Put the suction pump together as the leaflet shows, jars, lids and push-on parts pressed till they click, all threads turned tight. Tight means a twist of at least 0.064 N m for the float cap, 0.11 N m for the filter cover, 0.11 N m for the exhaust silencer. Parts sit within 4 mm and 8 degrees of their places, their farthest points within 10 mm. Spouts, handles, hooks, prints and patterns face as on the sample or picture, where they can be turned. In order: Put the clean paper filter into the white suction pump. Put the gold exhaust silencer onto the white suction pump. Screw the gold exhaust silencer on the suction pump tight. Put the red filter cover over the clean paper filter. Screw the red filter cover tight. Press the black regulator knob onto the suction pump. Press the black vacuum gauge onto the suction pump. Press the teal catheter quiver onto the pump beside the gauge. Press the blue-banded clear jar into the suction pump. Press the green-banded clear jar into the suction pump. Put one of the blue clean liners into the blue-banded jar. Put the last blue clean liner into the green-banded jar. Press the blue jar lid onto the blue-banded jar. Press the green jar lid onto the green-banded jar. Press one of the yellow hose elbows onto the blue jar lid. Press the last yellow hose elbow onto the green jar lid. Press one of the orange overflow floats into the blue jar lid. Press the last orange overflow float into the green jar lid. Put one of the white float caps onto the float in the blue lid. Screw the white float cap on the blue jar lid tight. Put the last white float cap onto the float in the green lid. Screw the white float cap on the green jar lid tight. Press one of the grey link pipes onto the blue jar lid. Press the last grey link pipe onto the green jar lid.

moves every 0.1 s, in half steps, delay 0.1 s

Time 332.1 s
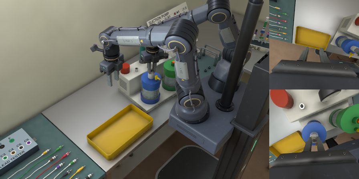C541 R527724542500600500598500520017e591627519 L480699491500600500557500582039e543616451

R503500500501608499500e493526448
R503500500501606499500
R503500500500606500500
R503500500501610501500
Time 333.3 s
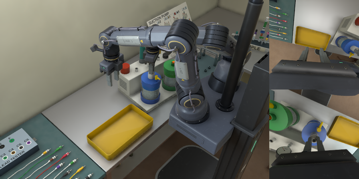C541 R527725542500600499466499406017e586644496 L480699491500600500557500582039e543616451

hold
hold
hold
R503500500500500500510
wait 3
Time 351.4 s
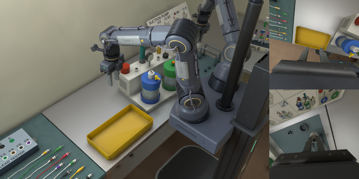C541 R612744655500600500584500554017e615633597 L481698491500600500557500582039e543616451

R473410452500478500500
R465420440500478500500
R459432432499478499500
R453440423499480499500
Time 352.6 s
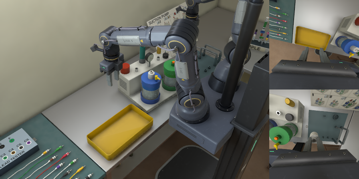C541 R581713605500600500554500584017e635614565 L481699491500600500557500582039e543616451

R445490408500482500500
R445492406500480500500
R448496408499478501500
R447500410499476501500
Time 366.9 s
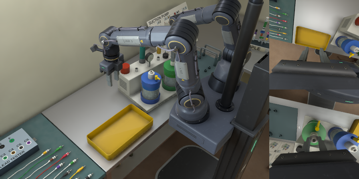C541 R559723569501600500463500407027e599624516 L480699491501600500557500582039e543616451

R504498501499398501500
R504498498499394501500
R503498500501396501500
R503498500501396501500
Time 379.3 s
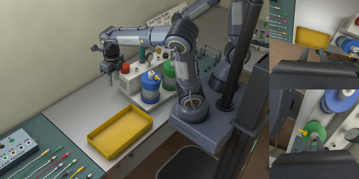C541 R559724569500600500409500542017e619615565 L481699491500600500557500582039e543616451

R503502500500610500500
R503502500500610500500e491494471
R503502500500608500500
R503502500500610500500
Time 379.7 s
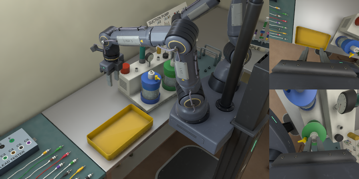C541 R559724569500600500469500595017e618614560 L481699491500600500557500582039e543616451

R504502498500610500500
R504502498500610500500
R504502498500606500500e487498464
R504502498500606500500
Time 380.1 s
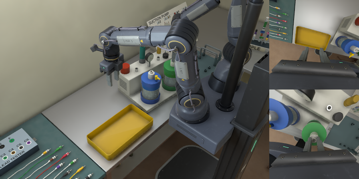C541 R559725569500600500548500588017e616613553 L480699491500600500557500582039e543616451

R504502498500608500500
R504502498500610500500
R504502498500608500500
R504502498500608500500
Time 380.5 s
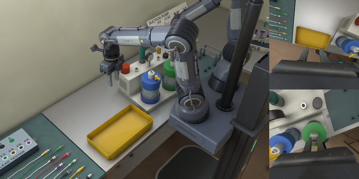C541 R559725569500600500597500526017e613614545 L481699491500600500557500582039e543616451

R504502498500610500500e476508449
R504502498500608500500
R504502498500608500500
R503502500500608500500
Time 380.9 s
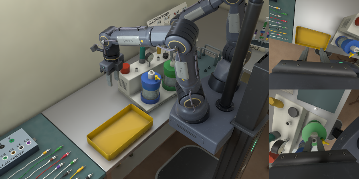C541 R559725569500600500585500447017e608615534 L480699491500600500557500582039e543616451

R503502500499610499500
R503502500500610500500
R503500500500608500500
R503500500500610500500
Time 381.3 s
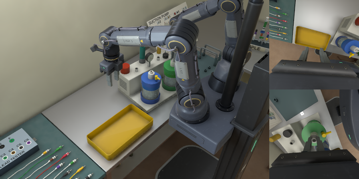C541 R559725569500600500519500402017e602620523 L480699491500600500557500582039e543616451

R503500500500610500500
R503500500500608500500e462542440
R503500500500582500500
R503500500500540500500
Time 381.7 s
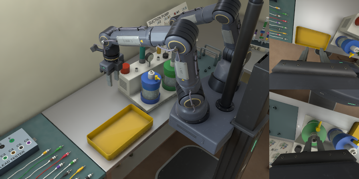C541 R559725569500600500443500418018e595627511 L480699491501600500557500582039e543616451

R503500500500512500500
hold
hold
R503498500
R503496500
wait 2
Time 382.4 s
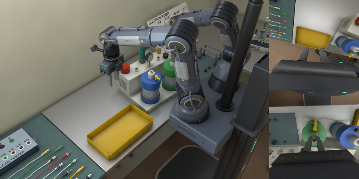C541 R559725569500600500435500424017e595628511 L480699491500600500557500582039e543616451

hold
hold
R503494500
hold
hold
R503492500500500500513
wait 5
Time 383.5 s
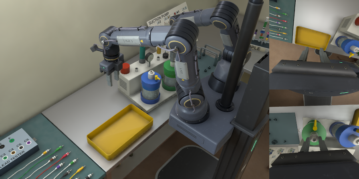C541 R559724569500600500435500424030e595627511 L481699491500600500557500582039e543616451

hold
hold
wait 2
R504502501
hold
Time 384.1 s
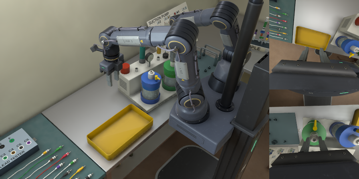C541 R559724569500600500435500424030e595628511 L480699491501600500557500582039e543616451

R503502500
hold
hold
hold
R504498501500454500500
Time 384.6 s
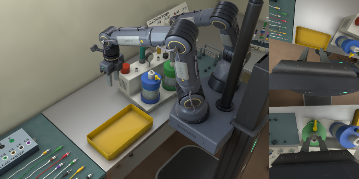C541 R559725569500600500435500424030e595628511 L480699491500600500557500582039e543616451

R504498501500410500500
R503498500500392500500
R503500500500392500500
R503498500499392501500
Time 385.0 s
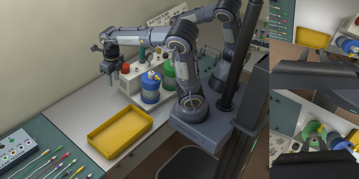C541 R559725569501600500493500400030e601621521 L481699491500600500557500582039e543616451

R503498500499390501500
R503498500500390500500
R503498500500390500500
R503498500500392500500
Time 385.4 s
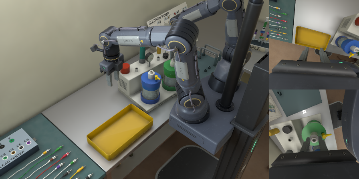C541 R560725569501600500568500427030e608616533 L480699491500600500557500582039e543616451

R503496500500398500500
R503486500500436500500
R503474500499476501500
R504474501499494501500
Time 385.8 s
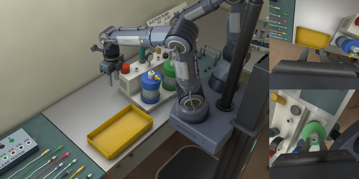C541 R559722569500600500597500478030e613614540 L480699491501600500557500582039e543616451

R507480504500492500497
R513482512500482500500
R523480526500472500500
R538486547500466500500
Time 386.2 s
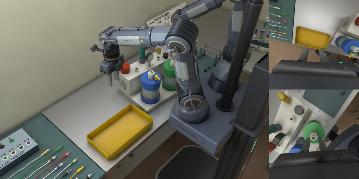C541 R561718571500600500599500488027e619612544 L480699491501600500557500582039e543616451

R553496566500466500500
R563506577500470500500
R567514584500472500500
R569520585501474499500
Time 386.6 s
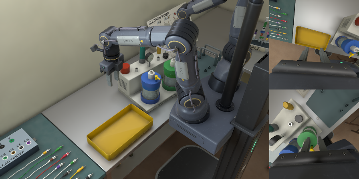C541 R572718586500600499599500513027e627612555 L481699491501600500557500582039e543616451

R567522584503478500500e508504534
R567526584501480501500e499506534
R566526583500480500500
R567528584501478499500
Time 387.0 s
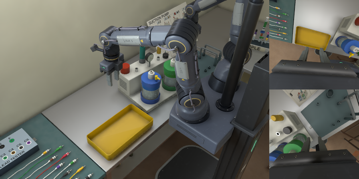C541 R587723605500600500596501529027e627613563 L481699491500600500557500582039e543616451

R564530581501478499500
R566532583500480500500
R564532581501478501500
R566536583501476501500
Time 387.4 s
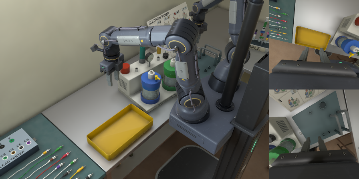C541 R601730623500600499590500544027e624617574 L481699491500600500557500582039e543616451

R563538580503474500500
R558540573501470499500
R552540565500468500500
R538530545501472501500
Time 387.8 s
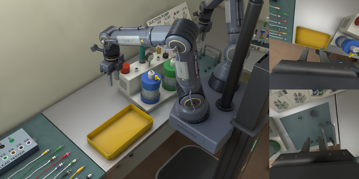C541 R613739640500600499579500562027e623625588 L481699491500600500557500582039e543616451

R523522526503478500500
R511518512501486499500
R507520507500494500500
R504524501
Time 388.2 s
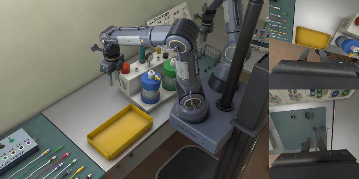C541 R618744645500600500569500572027e623628593 L481698491500600500557500582039e543616451

R503526500
R501516499
hold
hold
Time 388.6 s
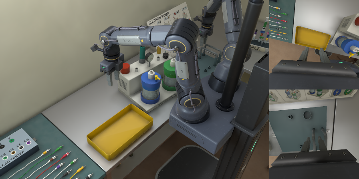C541 R618749646500600500569500572027e623630596 L481699491500600500557500582039e543616451

R500498497
hold
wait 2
R500498497
hold
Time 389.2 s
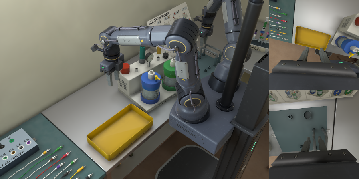C541 R618749645500600500569500572027e623630595 L481699491500600500557500582039e543616451

hold
hold
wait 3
R500518497
R500536497500502500500
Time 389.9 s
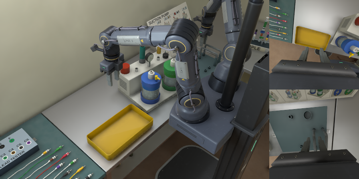C541 R618750645500600500569500572027e622631596 L481698491500600500557500582039e543616451

R501542499
R501542499
R501536499
R501528499
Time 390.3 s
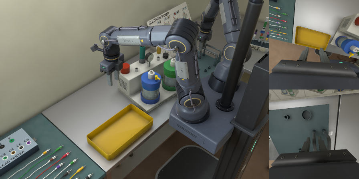C541 R618759645500600500570500572027e620636601 L481699491500600500557500582039e543616451

R501514499
hold
hold
R501498499500500500473
hold
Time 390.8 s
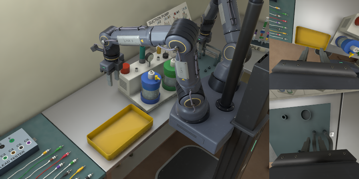C541 R618761645500600500570500572027e620637603 L481698491500600500557500582039e543616451

hold
hold
hold
hold
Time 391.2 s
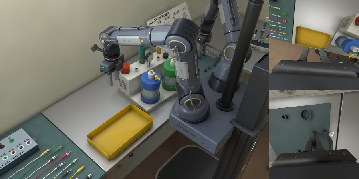C541 R618761645500600500570500572011e620637603 L481699491500600500557500582039e543616451

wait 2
R501482499
R501462499e497478476
R497436497
R491416492500502500500
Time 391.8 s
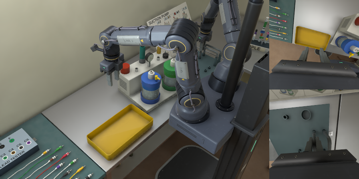C541 R618756645500600500570500572011e620632598 L481699491500600500557500582039e543616451

R478408480
R461410468500502500500
R447420458500502500500
R438428450500502500500
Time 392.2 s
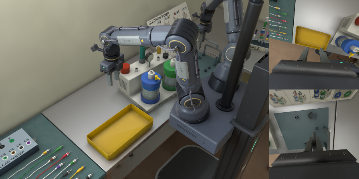C541 R611736640500600500571500571011e624622584 L481698491500600500557500582039e543616451

R430434446500502500500
R429442445499502499500
R426446442499502499500
R426448442500502500500
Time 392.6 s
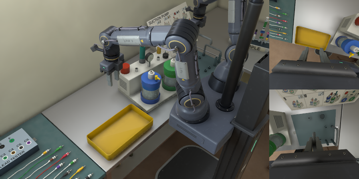C541 R596723629500600500572500570011e626617572 L481699491500600500557500582039e543616451

R424450441
R420454440499502501500
R420458440e480494474
R420460437
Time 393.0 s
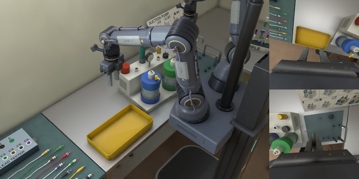C541 R578712616500600500573500568011e625615566 L481699491500600500557500582039e543616451

R418460435
R418464435500502500500
R417466437
R418468438
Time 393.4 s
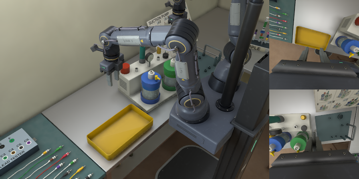C541 R560704602501600501574499568011e618614561 L481699491500600500557500582039e543616451

R417470437499502501500
R420476437
R417478434e443512468
R414482434
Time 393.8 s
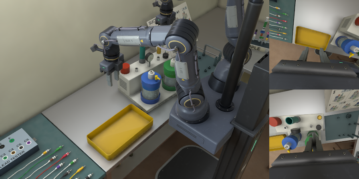C541 R542698588500600500574500567011e607616555 L481699491500600500557500582039e543616451

R414488434500502500500
R417496437
R417508437500502503500
R421522438500502503500
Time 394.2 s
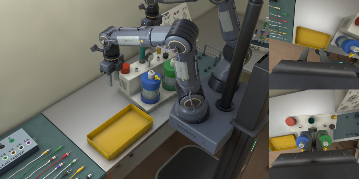C541 R522697574501600500575499566011e593622549 L480699491500600500557500582039e543616451

R438542450499502501500
R452560463499504501500
R475570480
R490574491
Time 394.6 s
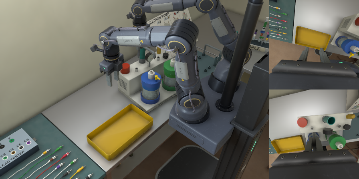C541 R509707564500600500577500564011e582629545 L480699491500600500557500582039e543616451

R500558497
R503538500
R503516500
R503504500
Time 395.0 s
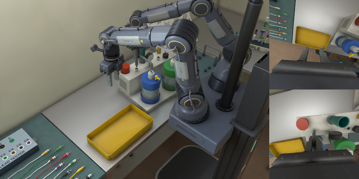C541 R508719563500600500577500564011e579631545 L481699491500600500557500582039e543616451

hold
R504498501
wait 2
R504498501
R506498502
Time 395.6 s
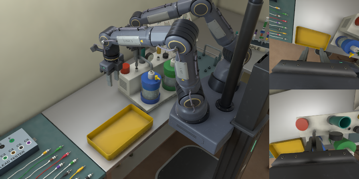C541 R508719563500600500577500564011e579631545 L480699491500600500557500582039e543616451

hold
hold
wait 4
R503502500
R501506501e493506493
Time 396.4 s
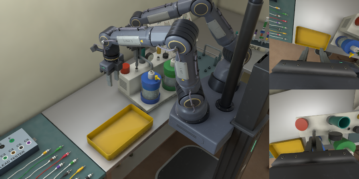C541 R508719564500600500577500564011e579631546 L480699491500600500557500582039e543616451

R501514501
R501516499
R503510500
hold
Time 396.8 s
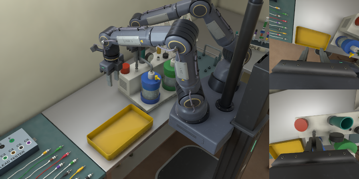C541 R508722564500600500577500564011e578632545 L480699491500600500557500582039e543616451

hold
hold
R503512500
R503524500
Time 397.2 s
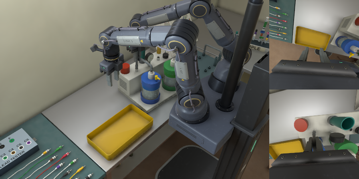C541 R508723564500600500577500564011e578632545 L481699491500600500557500582039e543616451

R503530500
R503534500
R503536500
hold
